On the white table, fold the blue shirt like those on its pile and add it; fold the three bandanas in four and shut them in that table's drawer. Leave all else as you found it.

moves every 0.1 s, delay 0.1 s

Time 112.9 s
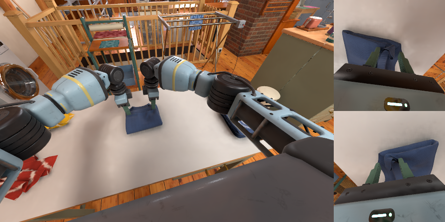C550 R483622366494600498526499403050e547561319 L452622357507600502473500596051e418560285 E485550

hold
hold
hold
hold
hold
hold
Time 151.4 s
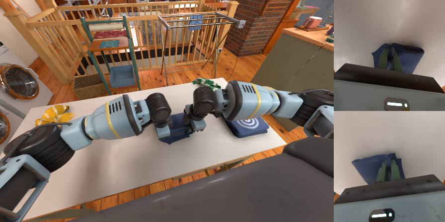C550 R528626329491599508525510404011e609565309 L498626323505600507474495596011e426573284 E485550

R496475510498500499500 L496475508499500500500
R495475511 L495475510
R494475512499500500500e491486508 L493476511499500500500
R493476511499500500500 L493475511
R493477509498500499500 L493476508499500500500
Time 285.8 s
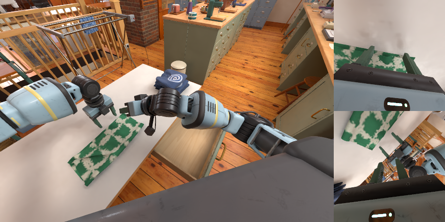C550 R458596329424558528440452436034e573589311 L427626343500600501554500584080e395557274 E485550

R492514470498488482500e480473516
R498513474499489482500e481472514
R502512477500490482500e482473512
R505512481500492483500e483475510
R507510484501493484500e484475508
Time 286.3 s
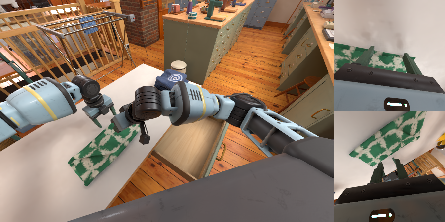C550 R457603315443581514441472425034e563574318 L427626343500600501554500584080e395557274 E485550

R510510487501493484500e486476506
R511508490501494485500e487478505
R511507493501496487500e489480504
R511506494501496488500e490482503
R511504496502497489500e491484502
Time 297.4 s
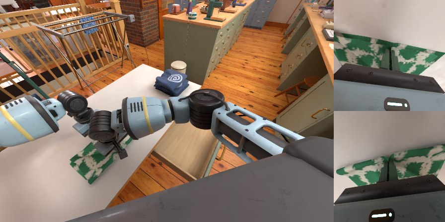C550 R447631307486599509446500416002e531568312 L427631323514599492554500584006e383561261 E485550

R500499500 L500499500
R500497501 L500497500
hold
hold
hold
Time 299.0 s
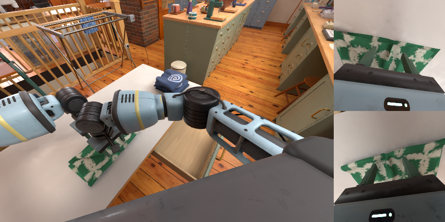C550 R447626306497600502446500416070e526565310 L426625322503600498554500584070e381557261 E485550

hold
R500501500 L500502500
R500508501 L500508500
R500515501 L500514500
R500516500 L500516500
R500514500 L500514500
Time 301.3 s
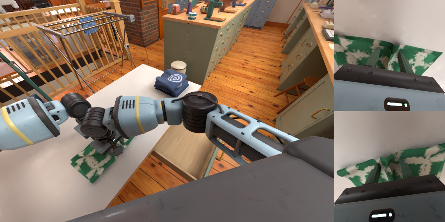C550 R447632306497600502446500416048e526569309 L426631323503600500554499584044e382560261 E485550

R500504500499500501490 L499505499498500500490
R500505500499500500490 L499505499498500500490
R500505499499500500490 L499506499499500500490
R500504499499500500490 L499505498499500501490
R500504499499500500490 L498505498498500501490
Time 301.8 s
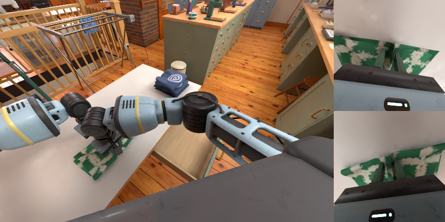C550 R447632306497600502446500416022e526569309 L426631323503600500554499584021e382560261 E485550

R500505500499500500490 L499505499498500500490
R500505500500500501491 L499506499499500500493
R500504499500500501494 L498505498499500500494
R500505499499500500495 L498505498
hold
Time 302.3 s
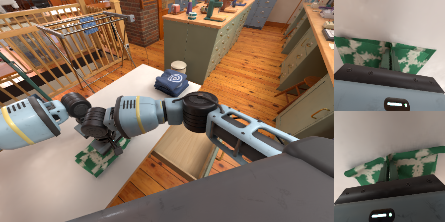C550 R447632306497600502446500416003e526569309 L426631323503600499554499584003e382560261 E485550

hold
L499506499
hold
hold
L498505499
R500504500
hold
R500505501
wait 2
L499506499
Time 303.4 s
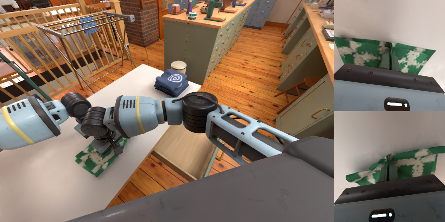C550 R447632306497600501446499416003e526569309 L426631323503600499554500584003e382560261 E485550

hold
hold
L498505499
hold
hold
hold
R500504500 L499506499
hold
R500505501
L498505499
hold
hold
hold
L499506499
hold
hold
L498505499
hold
hold
hold
L499506499
hold
hold
L498505499
hold
hold
hold
L499506499
hold
hold
hold
L498505499
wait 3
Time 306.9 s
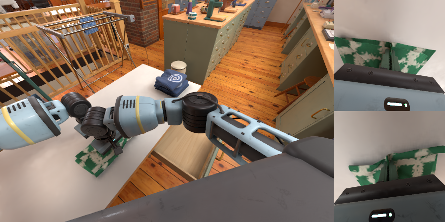C550 R447632306497600501446499416003e526569309 L426631323503600499554500584003e382560261 E485550

L499506499
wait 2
R501500500 L498501499
R501494500 L498495499499499499500
R501486500501501501500 L498487500499499499500
R501479499 L499480500499499499500
R501477499501500501500 L499477500499500499500
R501478500 L499477501499500499500
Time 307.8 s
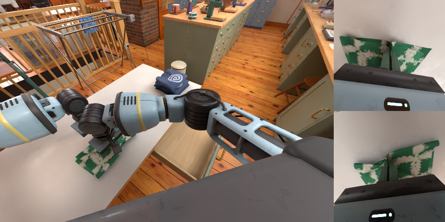C550 R448625306496600503446500416003e527565311 L426625322504600497553500585003e381557260 E485550

R501479500 L499478501
R501478500501500501500 L499478501499500500500
R501478499 L499477501499500499500
R501478500 L499477501
R501479500500500500500e501486503 L499478501e499487501
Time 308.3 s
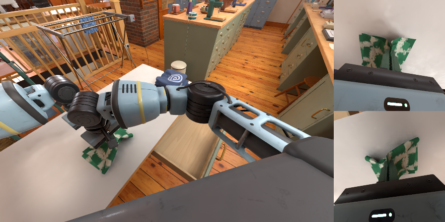C550 R448613306494600504446500416003e528560313 L426612323506600495554500584003e381553260 E485550

R501478500500500501500 L499477502499500499500
R501478500500500501500 L499477502
R501478500 L499477502
R501478500501500501500 L499477502500499500500
R501478499 L499478501500499499500
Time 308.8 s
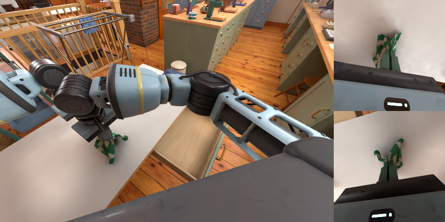C550 R448600307492600505445500416003e529553314 L427600323508600494554501584003e381547261 E485550

R502482499 L499482501
R501487500 L498487502500500500500
R501494500500499500500
L498498501
L499499501500500500500
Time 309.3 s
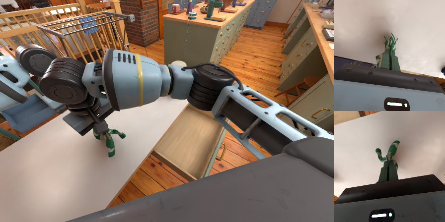C550 R448593307491599506446500416003e529550314 L427593323509599494554500584003e381545261 E485550

hold
L498500501
hold
hold
hold
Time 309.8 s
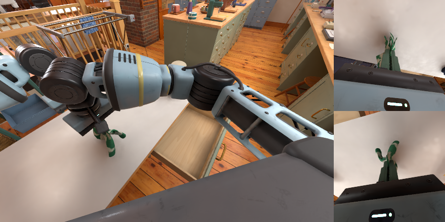C550 R448593307491599506446500416003e529550314 L427593323509599494554500584003e381545261 E485550

hold
hold
hold
hold
hold
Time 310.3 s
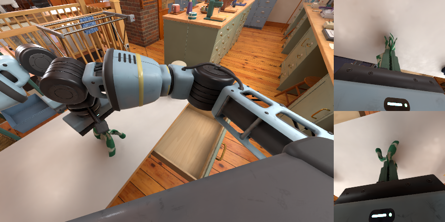C550 R448593307491599506446500416003e529550314 L427593323509599494554500584003e381545261 E485550

hold
hold
hold
hold
hold
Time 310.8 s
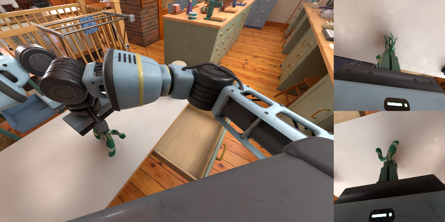C550 R448593307491599506446500416003e529550314 L427593323509599494554500584003e381545261 E485550

hold
hold
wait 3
B500498500
B499493500
B498487500
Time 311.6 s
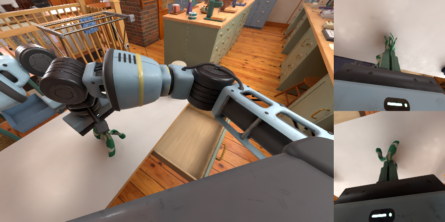C550 R449593307491599506446500416003e530550314 L427593323510599494554500584003e382545261 E485550

B498481500
B497476500
B497472500
B496468500
B496466500
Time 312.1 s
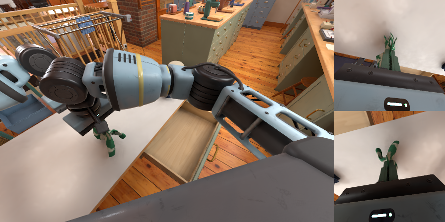C550 R448593307491599506446500416003e528550314 L427593323509599494554500584003e379545261 E485550

B496465499
B496466499
B496467500
B496469500
B497473500
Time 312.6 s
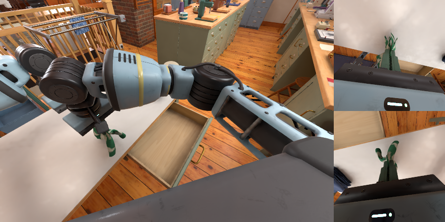C550 R448593307491599506446500416003e529550314 L427593323509599494554500584003e381545261 E485550

B497477500
B498482500
B499488500
B499494500
hold
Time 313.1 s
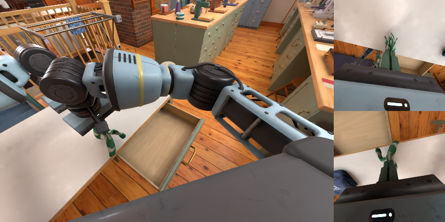C550 R448593307491599506446500416003e529550314 L427593323509599493554501584003e381545261 E485550

hold
hold
hold
hold
hold
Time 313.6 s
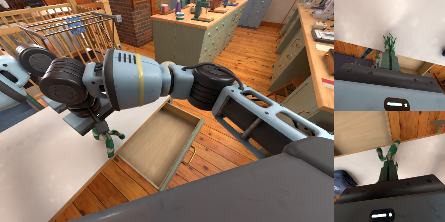C550 R448593307491599506446500416003e529550314 L427593323509599494554500584003e381545261 E485550

R500500500500500500500 L500500500500500500500
hold
R503500502500498500500 L502500501500498500500
R508500505500495500500 L505500501500495500500
R515500508500492500500 L509500502501492501500
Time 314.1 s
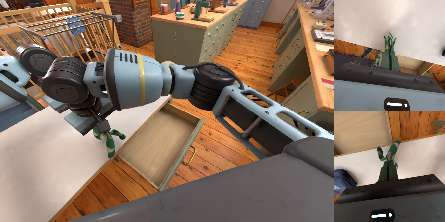C550 R450593308490599506449500414003e531550315 L428593323510599494551501586003e381545262 E485550

R520500512500489500500 L514500503501489501500
R522499515499487500500 L516500503500487500500
R523499516499487500500 L516500503500487500500
R522500516500487499500 L517500504501487501500
R521500516500486499500 L517500505501486501500
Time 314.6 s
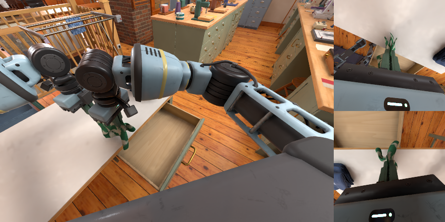C550 R461593316490599503470500405003e543551320 L437593325510599497530500596003e385545265 E485550

R520500517500486500500 L516500505500486500500
R519500518500487500500 L517501505500487500500
R518500519500487500500e519497504 L517501505501487500500e509497508
R518500520500487500500 L517501506501487500500e509496508
R517501520500487500500 L518501506500487500500
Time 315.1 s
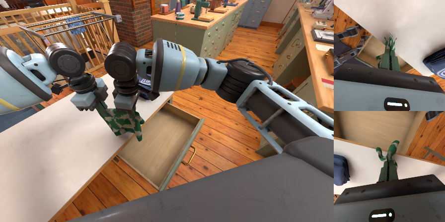C550 R472593326490599500496500400003e554551322 L446593328511599500504500600003e389545270 E485550

R517502520500487500500 L518503506500487501500
R517503520500486500500 L518503508500486500500
R517503520501486500500 L519504508500486500500
R517504520501487500500 L519504508501487500500
R517505521500487500500 L518505508501487500500
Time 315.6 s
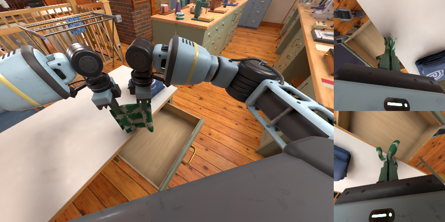C550 R480595336490599498519500402003e560552323 L455595332510599502481500598003e395545275 E485550

R516506521500487500500 L518505508500487500500
R515506522500487500500 L519506509500487500500
R515506521500486500500 L519506510500486500500
R515506521501486501500 L519507510501486500500e517499510
R515507522501487501500 L518507511501487500500
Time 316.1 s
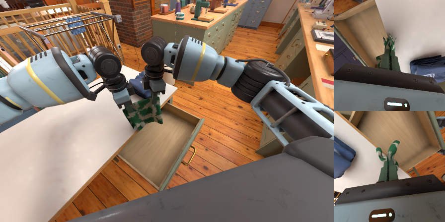C550 R490598348491599495546500411003e566554323 L467599337510599505454500589003e405546281 E485550

R514508522500487500500 L518508511500487500500
R513511523500487500500e500499500 L518511511500487501500
R512514523501487500500 L518514512500487501500
R512515524501486500500 L518517513500486500500
R511519524501486500500 L518520514500486500500
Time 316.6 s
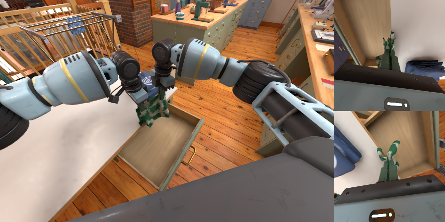C550 R497605361492599493567500426003e566555323 L477605344508599507433500574003e417549286 E485550

R510521524501487500500 L518521515501487500500
R510522524501487500500 L519522515501487500500
R508519521501488500500 L516521513500488500500
R505515516501491500500 L512516510500491500500
R503509510501495500500 L507510506500495501500
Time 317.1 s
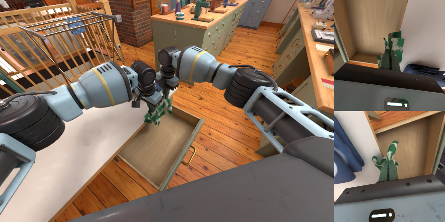C550 R501616372494599491582500442003e559558322 L486616351506599508418500557003e431555289 E485550

R502503504500498500500
R500500501
hold
hold
hold
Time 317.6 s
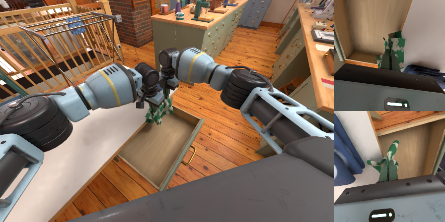C550 R502617373494599491583500444003e558558322 L487617352505599508417500556003e433556290 E485550

L500500499
hold
hold
hold
R504500498 L503500497501500500500
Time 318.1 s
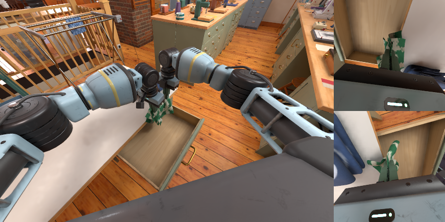C550 R502617373494599491583500444003e558558322 L487617352505599508417500556003e433556290 E485550

R509499495501500501500 L508500495
R514499492 L513500492501500502500
R517499489501501502500 L516499489501500503500e507495502
R518499488502501502500e535501499 L518499488501500502500e507494502
R519499487502500502500e534500498 L517499489502500502500
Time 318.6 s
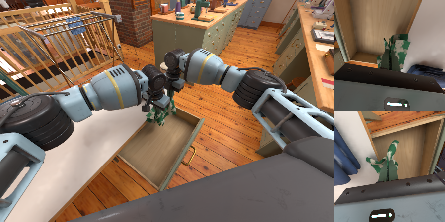C550 R508616369492599493582503443003e569559322 L493616348503599511417497556003e434555290 E485550

R518498488501500502500e531501496 L517499489502500502500
R518500488501500502500e529502495 L518499488501500502500
R516501489501500503500 L516500490501500502500
R513502491502501503500 L513502492502500503500
R503507497503501505500 L503508498503499505500
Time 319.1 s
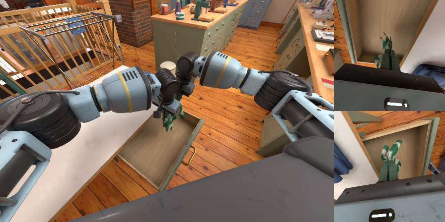C550 R518616363487599498582509443003e588560319 L503616341498599514417491556003e440553291 E485550

R494513504504501506500 L494513504504499506500
R490516507504501507500 L489515507505499507500
R488515507504500507500 L489515507505499507500
R488514508504500506500 L488514508504499506500
R486513509504501506500 L487513508504500505500
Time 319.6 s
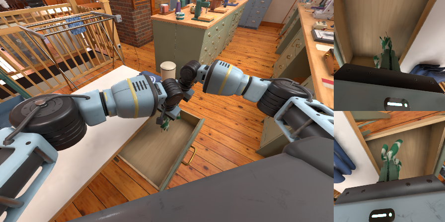C550 R513623365476597504580522444003e589565318 L499623344487597521418477553003e443555290 E485550

R485512509504501506500 L485512509504500505500
R485511509504501505500 L484511510503499505500
R485511510503501504500 L484511510503499505500
R485510510503501504500 L486510509503500504500
R488509508503500504500 L488509507503500503500
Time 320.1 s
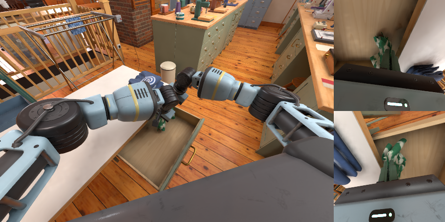C550 R504630371466594511576534444003e584571317 L490630350477593528420466550003e443558290 E485550

R492506506502500503500 L491506506502499503500
R496503503 L496503503
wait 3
R500500500
L500500500
R500501500501500501500
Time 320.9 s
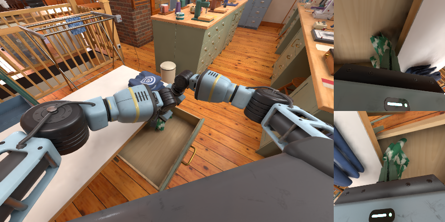C550 R502632373464592513575537445003e582572317 L488632351475592529421463549003e443559290 E485550

R499503500502500502500 L499501500502500502500
R499506501502501504500 L499503501503500504500
R499509501503501506500 L499505501503500506500
R498511502505501507500 L498506501504499507500
R499511501505501507500 L498506501505499507500e512500500
